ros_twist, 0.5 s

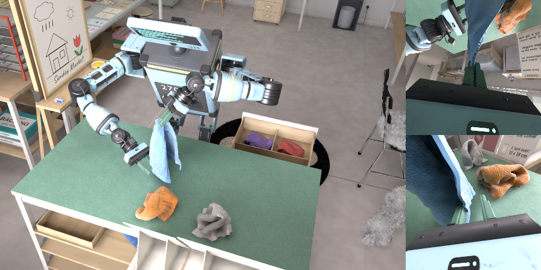R 562 29 869, 37 85 -37, 91 -40 -1, 31. L 541 73 1119, 44 -51 -74, 77 64 1, 3. Base. Camera 1647 536 2019, -75 -20 -63, -28 96 4

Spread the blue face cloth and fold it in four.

right_twist: {linear: {x: 0.001, y: 0.001, z: 0.000}, angular: {x: 0.00, y: 0.00, z: 0.02}}
right_gripper: {position: 0.016}
left_twist: {linear: {x: 0.000, y: 0.000, z: 0.000}, angular: {x: 0.00, y: 0.00, z: 0.00}}
left_gripper: {position: 0.000}
cmd_vel: {linear: {x: 0.000, y: 0.000}, angular: {z: 0.000}}
